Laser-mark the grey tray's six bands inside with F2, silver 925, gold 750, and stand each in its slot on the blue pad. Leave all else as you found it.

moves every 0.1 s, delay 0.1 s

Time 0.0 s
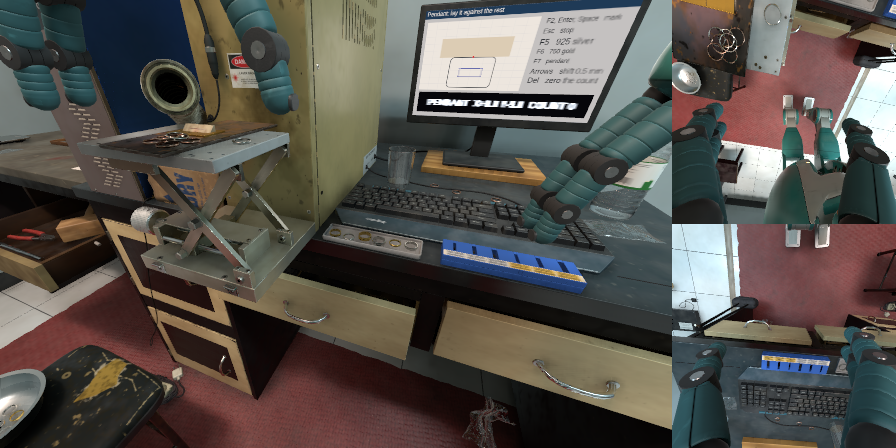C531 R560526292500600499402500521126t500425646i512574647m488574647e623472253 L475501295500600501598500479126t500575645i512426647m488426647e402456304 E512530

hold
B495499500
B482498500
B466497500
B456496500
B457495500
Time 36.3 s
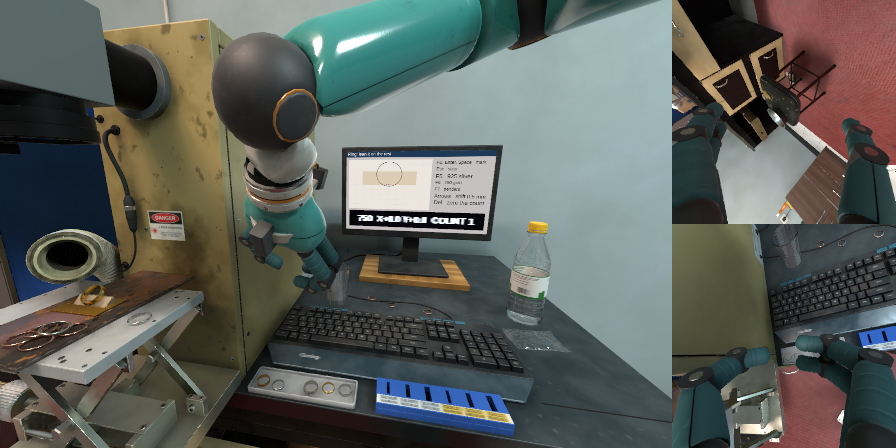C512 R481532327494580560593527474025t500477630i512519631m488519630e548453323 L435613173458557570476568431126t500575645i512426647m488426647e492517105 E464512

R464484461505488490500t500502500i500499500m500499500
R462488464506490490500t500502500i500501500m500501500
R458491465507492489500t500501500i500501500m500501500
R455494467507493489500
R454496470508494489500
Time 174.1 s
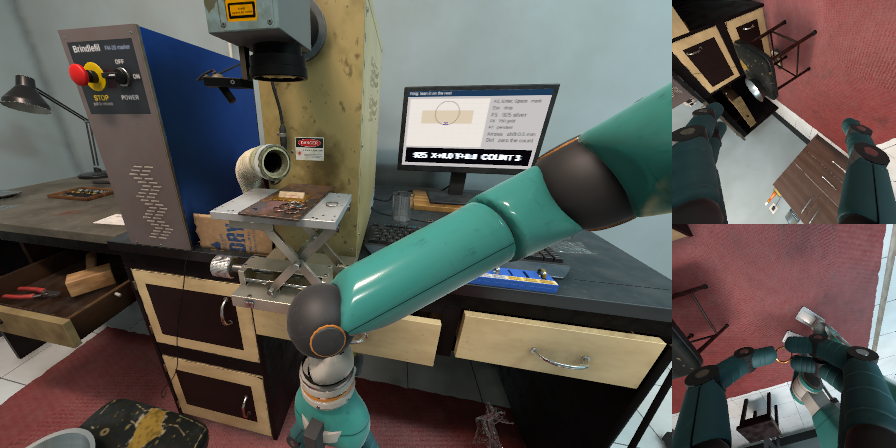C523 R499605291507599487590488459010t500484630i512509629m488514631e561515312 L433610177460557572473568431126t500575645i512426647m488426647e485513106 E466523

R461460492502488499500
R462460495506488498500
R463459498510489497500
R464459500513490497500
R465459502515490498500
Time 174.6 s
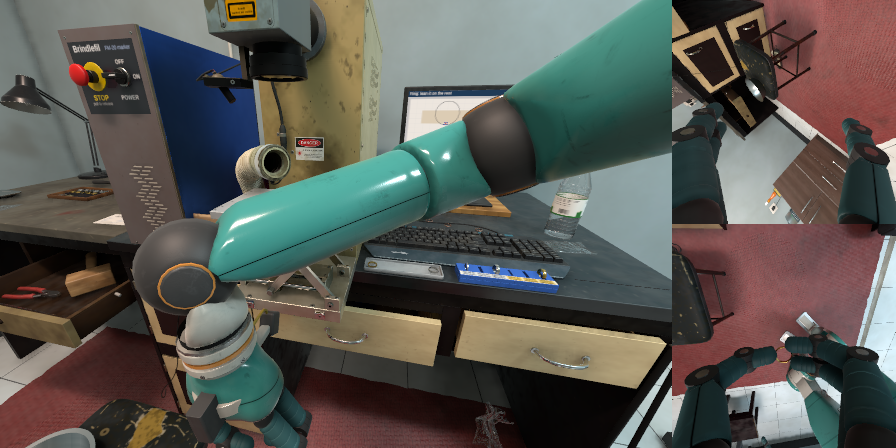C523 R476581288513599498597487481010t500484630i512509629m488514631e539506314 L433610177460557572473568431126t500575645i512426647m488426647e485513106 E466523

R467461504516490498500
R469462504516491497500
R470463504516492497500
R471463505517492498500e462467487
R471461504517492498500e460454485
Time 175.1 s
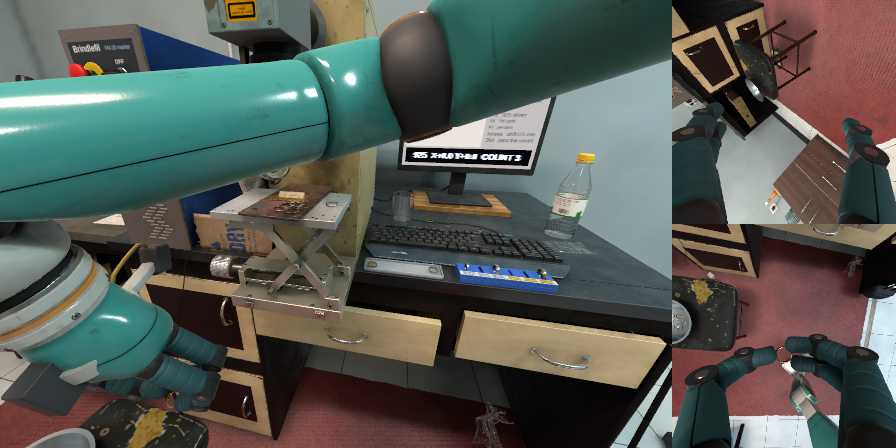C523 R460562290516595527599486494010t500484630i512509629m488514631e516493310 L433610177460557572473568431126t500575645i512426647m488426647e485513106 E466523

R472459504517492498500e462449481
R473459503517493499500e466451478
R475457503518494500500t500505498m500495498e471451475
R478455502518494501500e476453473
R481451501517495502500e482452472
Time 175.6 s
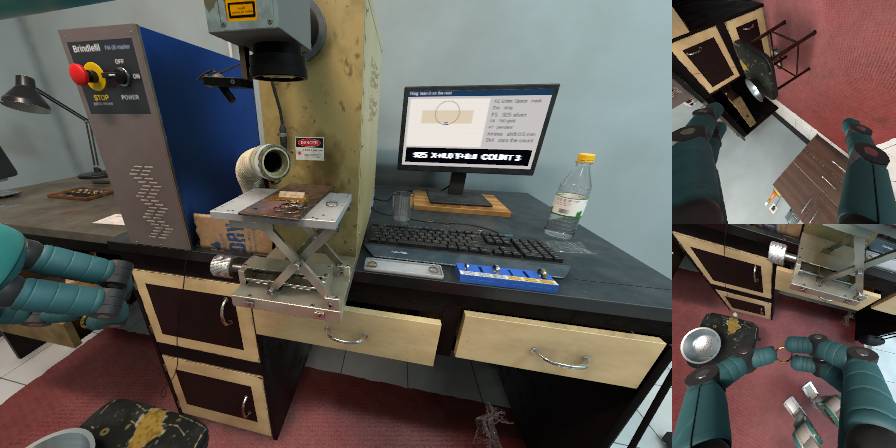C523 R444537294511578562599484503010t500484630i512509629m488514631e496467300 L433609177460557572473568431126t500575645i512426647m488426647e485513106 E466523

R485454500515497503500e487456473
R489463500510498503500e493463480
R493475500504498502500e499476491
R496487501
R499495501
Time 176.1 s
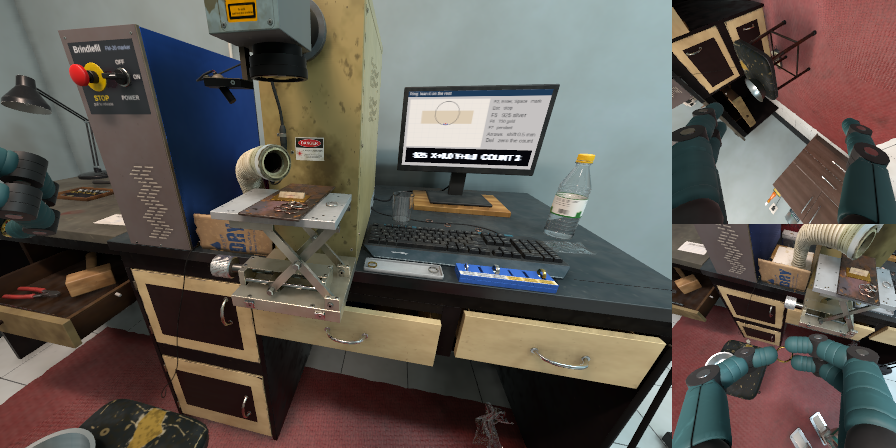C523 R438518295504565576599487506010t500485630i512509629m488514631e490446288 L433610177460557572473568431126t500575645i512426647m488426647e485513106 E466523

R500499500
hold
hold
Re500494497
Re500490494
hold
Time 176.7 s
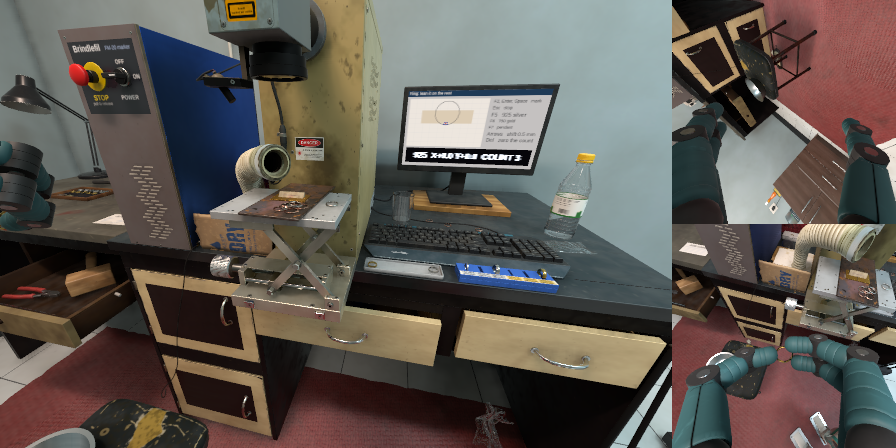C523 R437517295504565576599487506010t500485630i512509629m488514631e490444287 L433609177460557572473568432126t500575645i512426647m488426647e485513106 E466523

hold
hold
hold
hold
hold
B500496500
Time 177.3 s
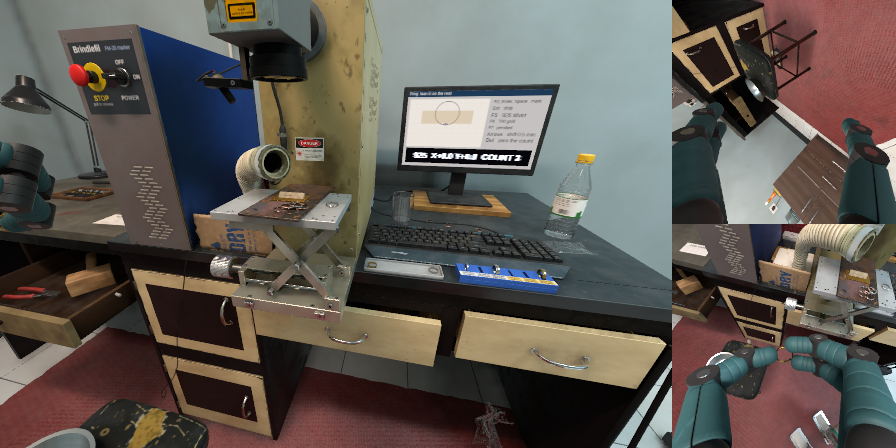C523 R437517295504565576599487506010t500485630i512509629m488514631e490443286 L433610177460557572473568432126t500575645i512426647m488426647e485513106 E466523

B501491500
B501485500
B501480500
B502476500
B502473500
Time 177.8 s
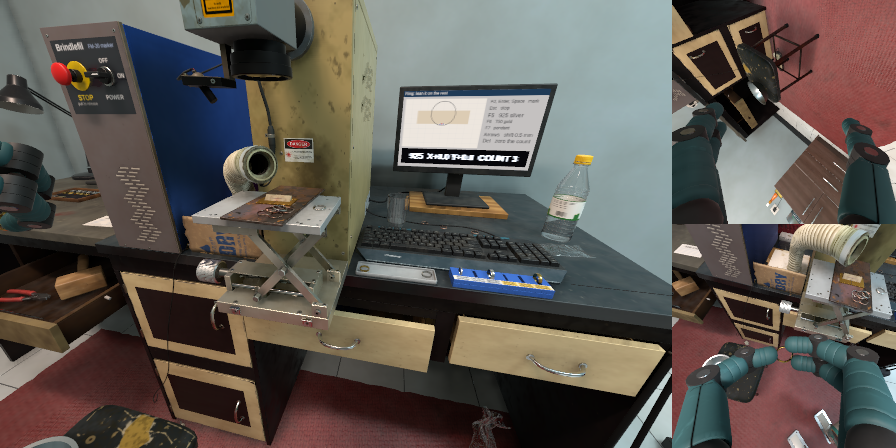C522 R441520299503565576599487507010t500485630i512509629m488514631e495446292 L439613182459557571474568431126t500575645i512426647m488426647e492517111 E466523

B502470500
B502467500
B502465500
B502464500
B503464500
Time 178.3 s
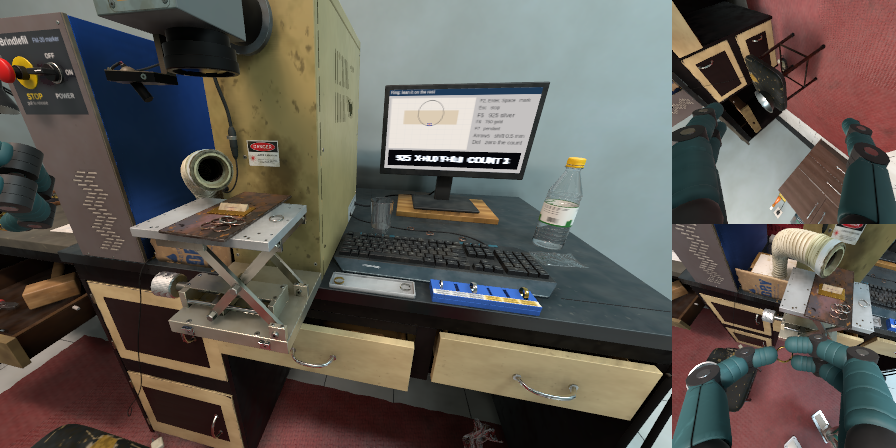C523 R442514298504565576599487506010t500485630i512509629m488514631e493440288 L437607180460557572473568432126t500575645i512426647m488426647e488511108 E466523

B503465500
B502466500
B502468500
B502471500
B502474500
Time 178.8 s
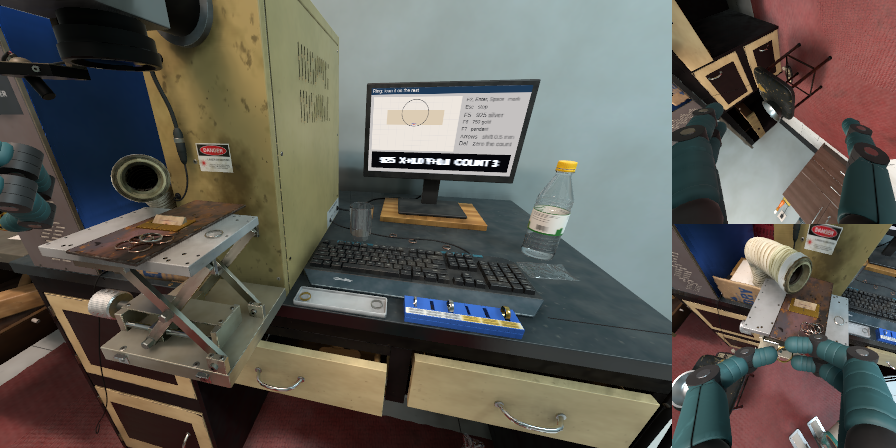C522 R439517297504565576599487506010t500485630i512509629m488514631e491443288 L435609179460557572473568432126t500575645i512426647m488426647e486513107 E466523

B501478500
B501483500
R499500499500500500500 B501487500
B501492500
hold
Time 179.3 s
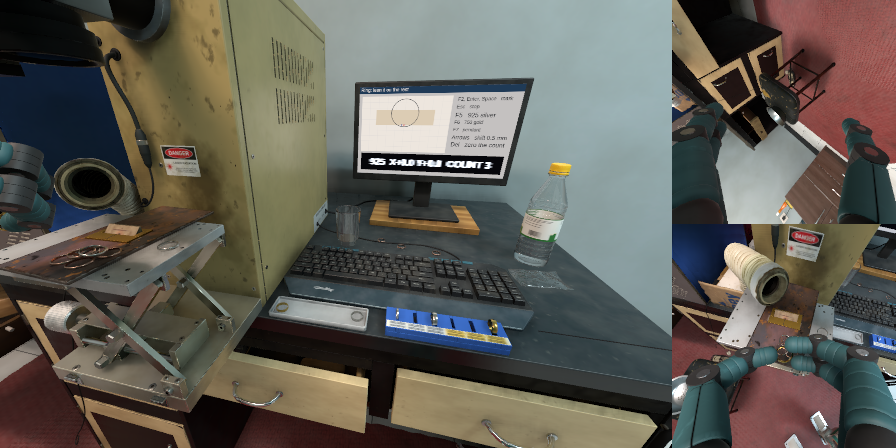C523 R440518298503565576599487507010t500485630i512509629m488514631e493445290 L437611180459557572474568431126t500575645i512426647m488426647e490515109 E466523

hold
hold
hold
hold
hold
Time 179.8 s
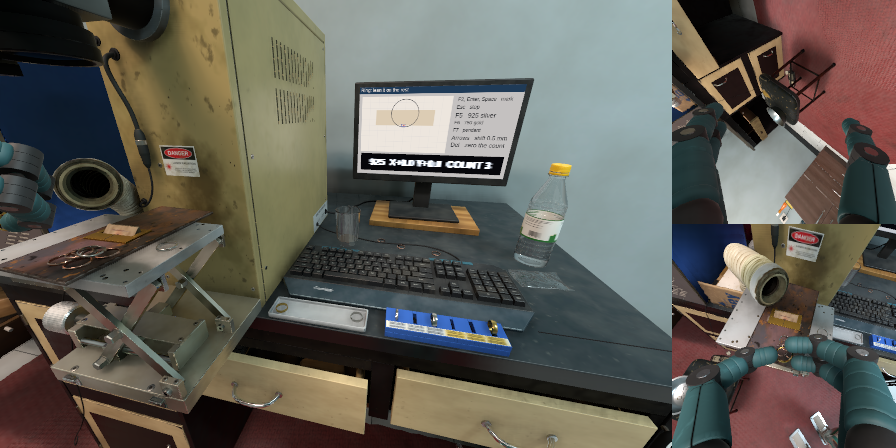C523 R440518298503565576599487506010t500485630i512509629m488514631e494445290 L437611180459557572474568431126t500575645i512426647m488426647e490515110 E466523

Rt500503498m500493496
hold
hold
R500504508501502498500
R499509517503503497500
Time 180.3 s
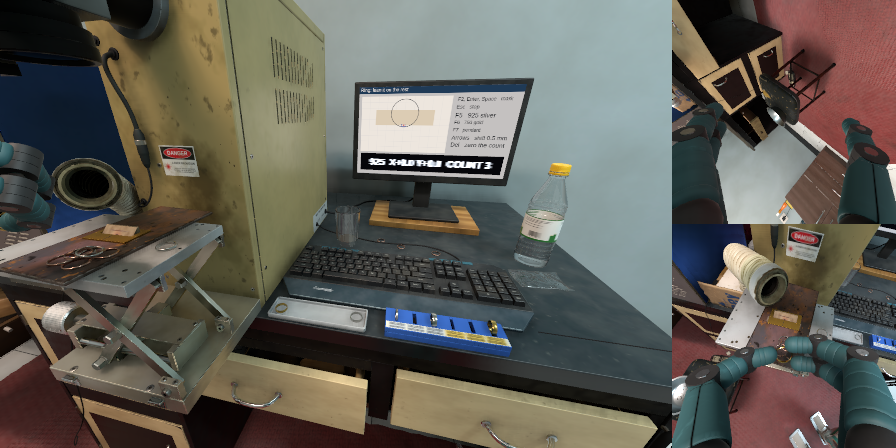C523 R440519298504565576599487506010t500484630i512509629m488514631e494445290 L437611180459557572474568431126t500575645i512426647m488426647e490515109 E466523

R499514525504504495500
R499515529504505494500
R500513527502503494500
R501508522500500494500
R502506520498499494500
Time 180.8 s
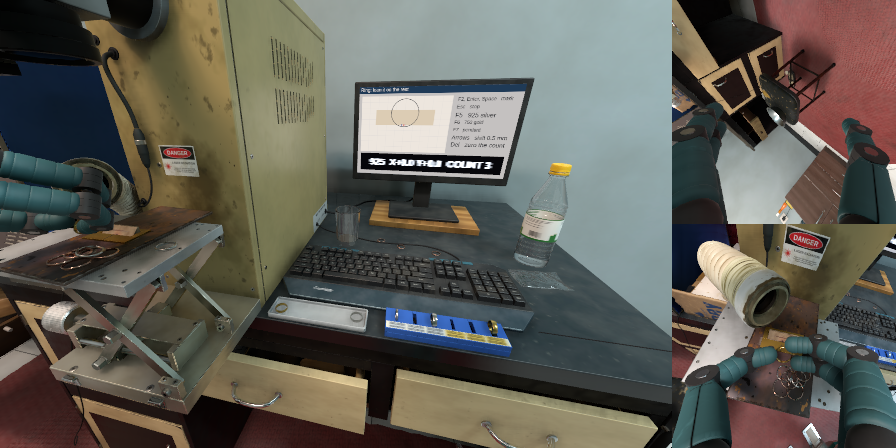C523 R434527309516560578597477498010t500484630i512509629m488514631e485454288 L430613178460557572473568431126t500575645i512426647m488426647e482517107 E466523

R503505516497499495500
R502503509498499497500
hold
hold
hold
hold
